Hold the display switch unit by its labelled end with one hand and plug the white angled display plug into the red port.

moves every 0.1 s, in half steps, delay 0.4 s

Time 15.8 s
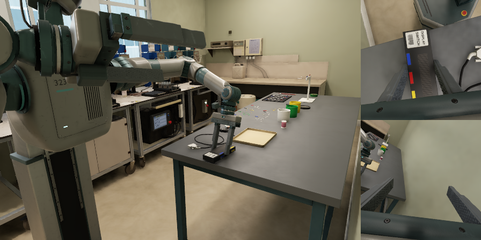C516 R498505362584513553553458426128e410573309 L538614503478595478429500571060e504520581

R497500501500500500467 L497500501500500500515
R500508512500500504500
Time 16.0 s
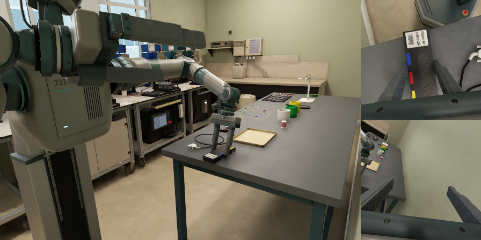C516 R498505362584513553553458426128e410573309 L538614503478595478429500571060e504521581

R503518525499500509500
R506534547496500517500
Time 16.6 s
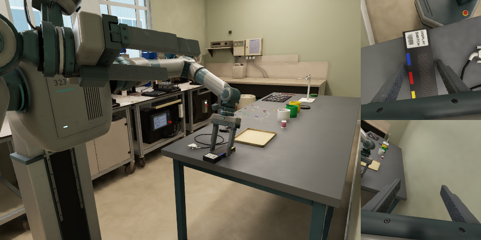C516 R498507364584516553554459427095e411572310 L538615503478595478429500570075e504520581

R513570594492500531500 L502402511501504498500
R513570594493500529500 L496396517499514497500
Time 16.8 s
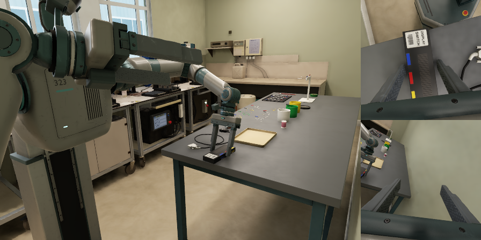C516 R500512370582523552557462427095e415571310 L538614503478595478429500570075e504521581

R513570594494500527500e575500550 L486410522500526496500
R514570592495500526500 L478442524500538496500
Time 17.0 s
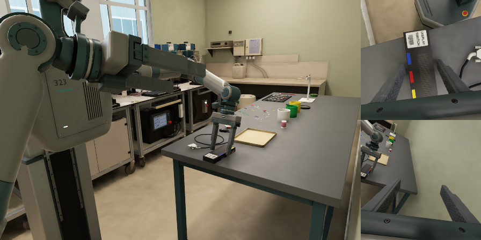C516 R501516376580529552559465427095e417570311 L539612503478595478429500570075e503522582

R516570593495498523500 L470472524502544494500e492506505
R516568593495498523500 L467492522502546494500
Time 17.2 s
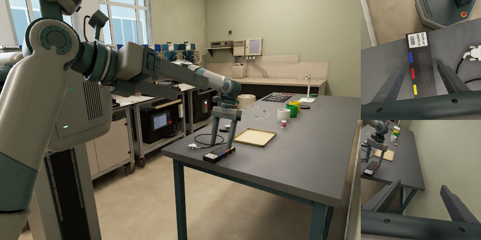C516 R503524387576540551563471428095e426568315 L539602504479595478430501571075e499527584

R513568594496500521500 L465500521502546494500
R513566594497500519500 L465502521502546494500
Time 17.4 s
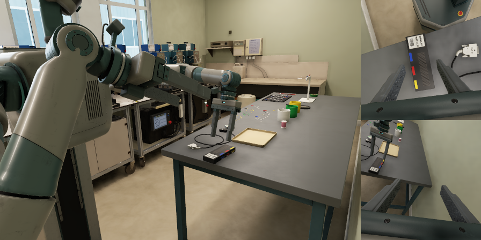C516 R504529393574545551565474428095e429568317 L539596506479595479434502575075e498529585

R513566594496500517500 L467502522500546493500
R515566595496500517500 L467502522499546494500
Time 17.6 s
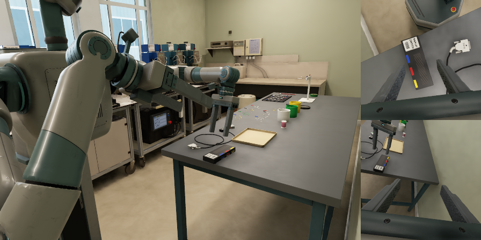C516 R506535401570551550567478429095e436569323 L537592508478596482444503583075e497531585

R515566595497500515500 L468502520499546494500
R516566593499500513500 L468502520502544494500
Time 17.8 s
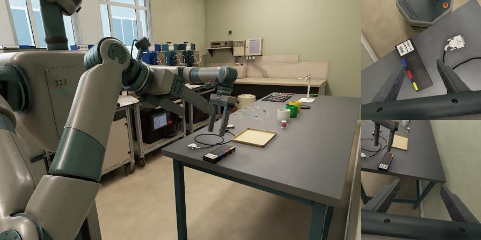C516 R508542410566556550568482429095e441570328 L534593510478596485456504590075e496532586

R516566593497500512500 L468504520502544494500
R516564593498500511500 L467504522502544494500
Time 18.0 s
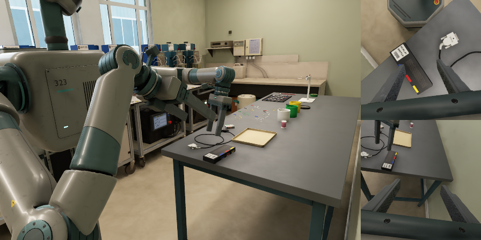C516 R510548418563560549569485429095e445571334 L531593512478597489469504595075e494534586

R515564595496500509500e524528582 L467504522500546493500
R516564593499500509500 L468504520500546493500
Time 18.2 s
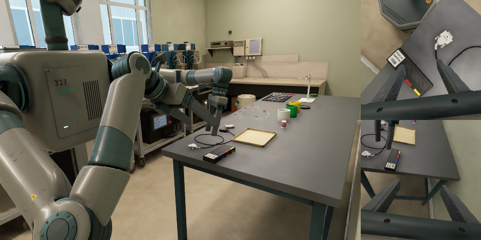C516 R512554427560564548570488429095e449573341 L529593514478597491483505598075e492537587

R516564593497500508500 L468504520500546493500e477506509
R516564593500500507500 L468506520502544494500e478494512
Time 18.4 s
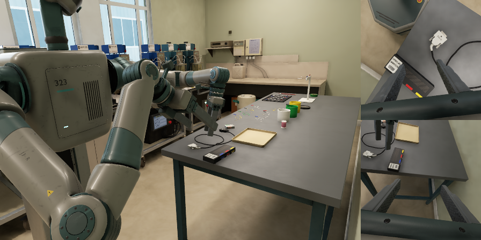C516 R514561437557567548570491429095e453576351 L525594516479598495500505600075e490540588

R516564593498500506500 L468506520502544494500e471502515
R516564593498500506500 L468506520500546493500e467516510
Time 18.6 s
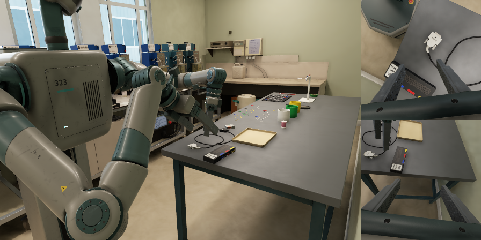C516 R515566443555569547571492430095e454577354 L524594517481598497511505599075e489541588

R518564595498500506500 L469506518500546493500
R518562595500500507500e518492557 L469508518500546493500
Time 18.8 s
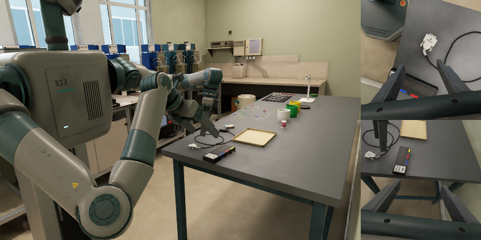C516 R517572452553570547571494430095e456580361 L521595519483599499525505597075e486543589

R516562593500500507500e530472543 L469510518502544494500
R516558586498500506500e532462535 L471508519500542496500
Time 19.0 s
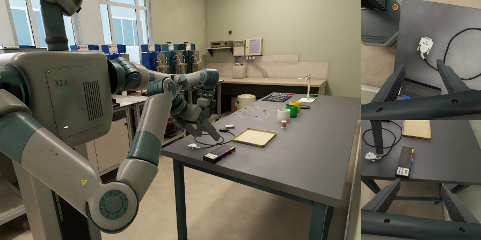C516 R520579462551572547571495430095e458582371 L518596521485599502541504591075e482544591

R515554576498500506500e523476546 L473508516500540496500
R512540560e511490545 L477506514500532496500
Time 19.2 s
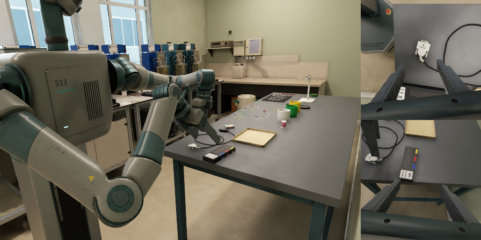C516 R521584469550573546571496430095e458583375 L516596523488599504551503586075e481545591

R506528542501500503500 L482504510500524496500
R502514523
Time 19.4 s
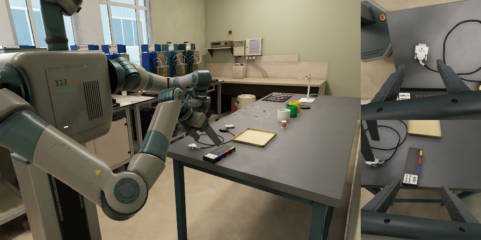C516 R523589477548575546571498430095e460581379 L513597525490599505562502578075e477548592

hold
hold
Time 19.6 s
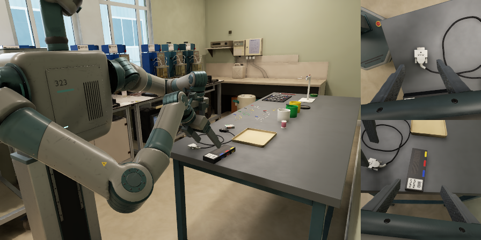C516 R525596486546576545571499430095e463578385 L511599527493600506574501568075e472550593

hold
hold
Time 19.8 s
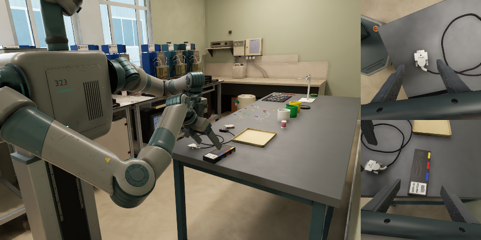C516 R526598489546577545571499430095e463578386 L510599527494600507577500563075e471551593

hold
R497496498
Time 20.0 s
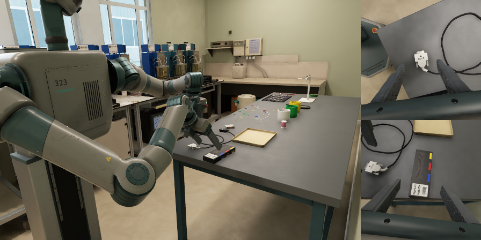C516 R526599490545577545571500430095e463578387 L509599528495600507579500562075e470551593

hold
R497496498
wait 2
R501508503 L497510501
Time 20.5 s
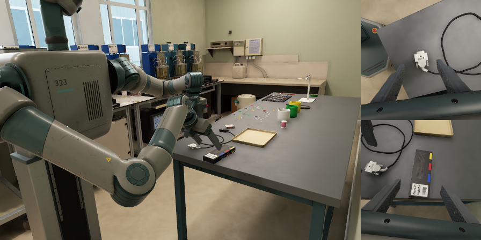C516 R526598490545577546571500430095e463578387 L509599528495600507579500562075e470551593

R505522508 L497526501
R510540514e499504509 L497548501
R514552519e505492503 L499562502
R516556515e506492502 L499564502
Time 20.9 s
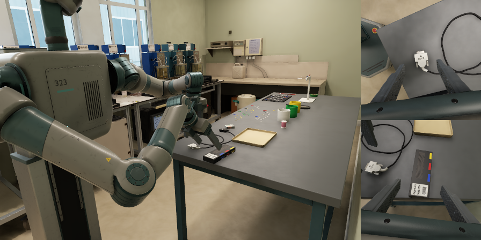C516 R526598490545577546571500430095e463578387 L509599528495600507579500562075e470551593

R511550512 L499556502
R506538506 L497542501
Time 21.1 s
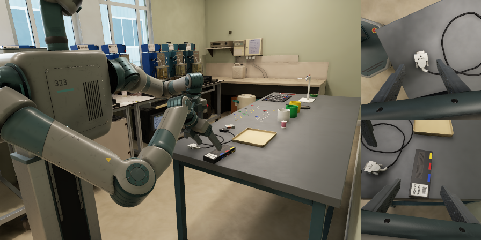C516 R526601491545577545571500430095e463579388 L509602528495600507579500562075e469552593

R499526502 L497528501
R498514499 L497516501
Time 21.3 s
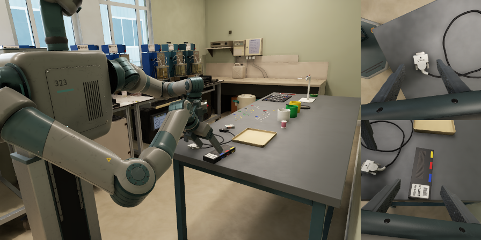C516 R527605492545577545571500430095e463579388 L509607528494600507579500562075e469553593

hold
hold
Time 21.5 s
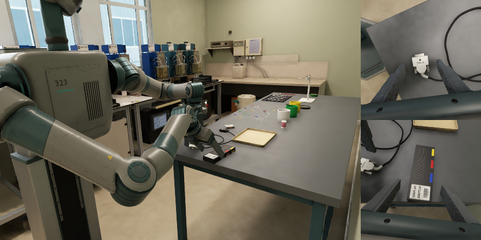C516 R529610493545577545571500430095e463578388 L510612528494600507579500562075e467554594

hold
R497498501500500500460 L498498499500500500460
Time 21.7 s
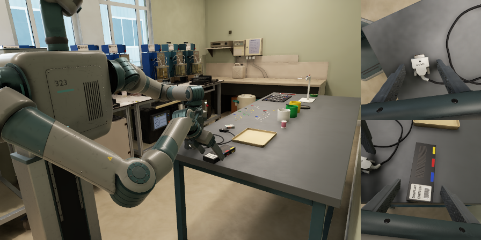C516 R529613494545577545571500430095e462580388 L510616528495600507579500562075e466555593

R497498501500500500460 L497498498500500500460
R497498501500500500460 L498498499500500500460
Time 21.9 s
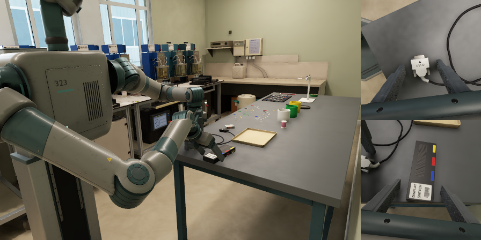C516 R529613494545577545571500430095e462580388 L510616528495600507579500562075e466555594

R498498499500500500460 L498498499500500500490
R497498498500500500490 L498498499500500500490
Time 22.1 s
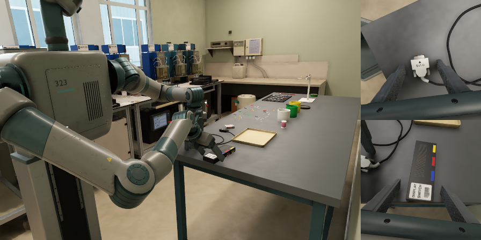C516 R529613494545577545571500430095e462580388 L510616528495600507579500562075e466555594

R497498498500500500490 L498498499500500500490
R498498499500500500490
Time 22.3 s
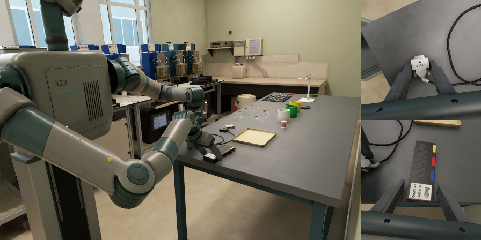C516 R529613494545577545571500430060e462580388 L509616528495600507579500562038e466555593

hold
hold
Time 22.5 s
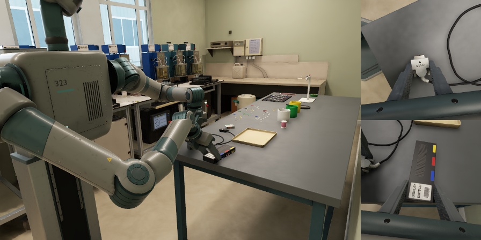C516 R529613494545577546571500430059e462580388 L510616528495600507579500562038e466555593

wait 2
L497480501
L498460499
L505430496
L520410491500498500500
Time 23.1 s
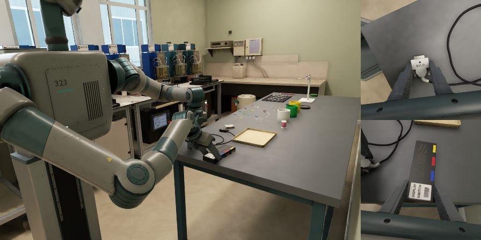C516 R529613494545577546571500430059e462580388 L510616528494600507579500562038e466555593

L550410482
L577426473500496500500
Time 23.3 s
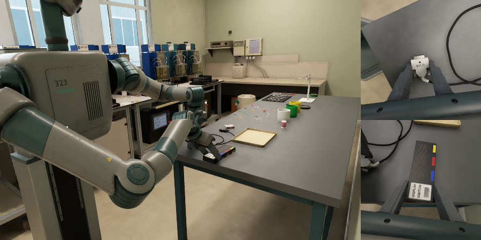C516 R529613494545577546571500430059e462580388 L510615528495600507579500562038e466555593

L600452462500494500500e612410477
L611476457500492500500e612396470
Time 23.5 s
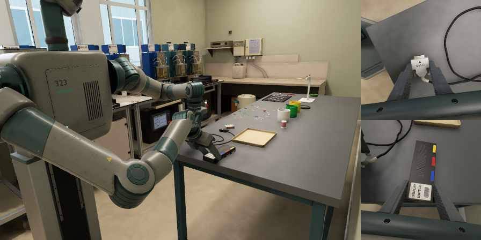C516 R529613494545577546571500430059e462580388 L511606528495600507578500562038e469553593

L613492449501492498500
L612498441499492497500
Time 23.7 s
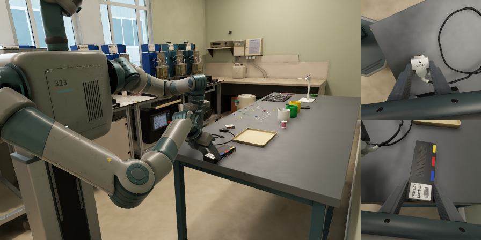C516 R529613494545577545571500430059e462580388 L515601526495600507578500562038e473551593

L606500431498492496500
L602500423498492496500e606366416
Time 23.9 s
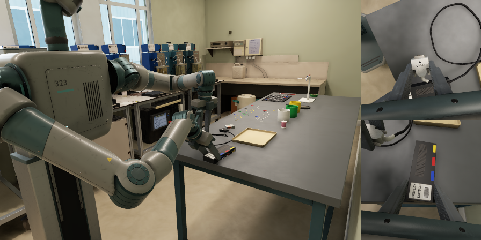C516 R529613494545577546571500430059e462580388 L527597522493600507576501564038e488538589

R496498500 L593506415498492496500e602384401
L581514412499492497500e595410392
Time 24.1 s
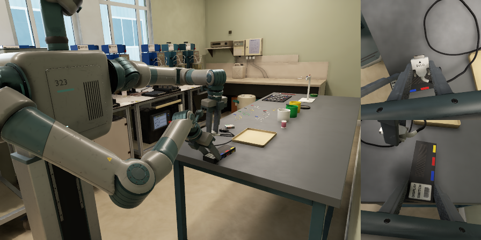C516 R530613494545577546571500430059e462580388 L534597518493599507575500566038e493533587

L554538423e580432397
L527560439497496498500e564448408
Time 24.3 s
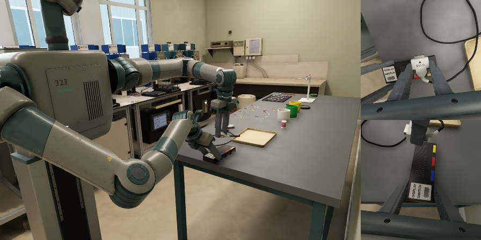C516 R530613494545577546571500430059e462580388 L544597512493599507573500568038e504520581

L499574464497498498500e544470431
L484574480e532486450
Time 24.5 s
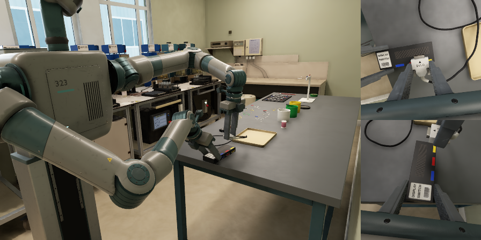C516 R529613494545577545571500430059e462580388 L552598505493600507572500570038e513508573

L480560494e522496466
L484542499e515496476
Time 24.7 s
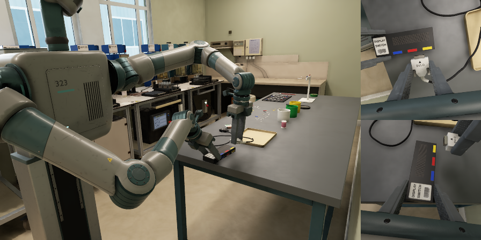C516 R529613494545577546571500430059e462580388 L557601498493599508571499571038e521501563

L489522502e508494484
Le504500493
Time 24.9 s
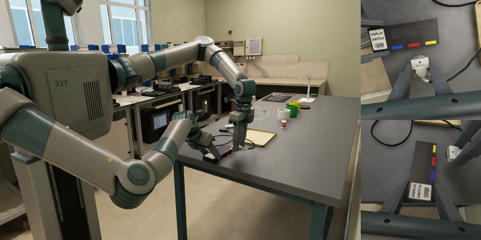C516 R529613494545577546571500430059e462580388 L557608495494600507570500571038e525498555

hold
hold
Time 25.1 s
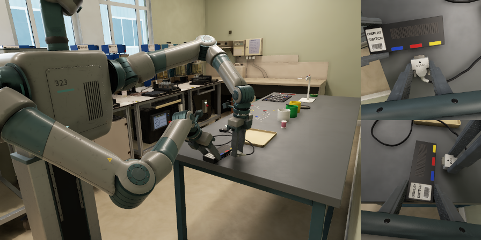C516 R529613494545577546571500430059e462580388 L555614494494600506570500571038e527497552

hold
L493498503
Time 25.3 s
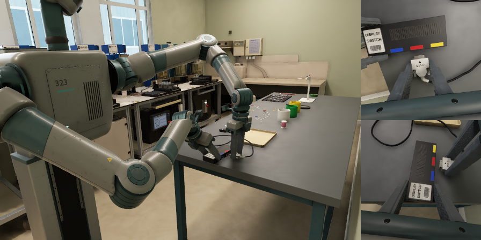C516 R529613494545577546571500430059e462580388 L555616494494600506570500571038e528496551

L488500504
L486502507500502500500
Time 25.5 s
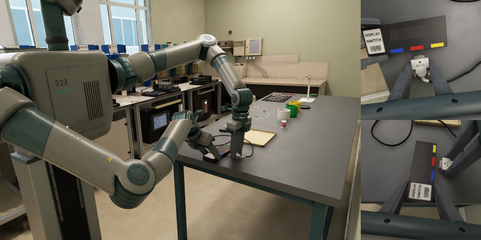C516 R529613494545577546571500430059e462580388 L555616494494600506570500571038e528496551

L486502507
L487500506
L490500505
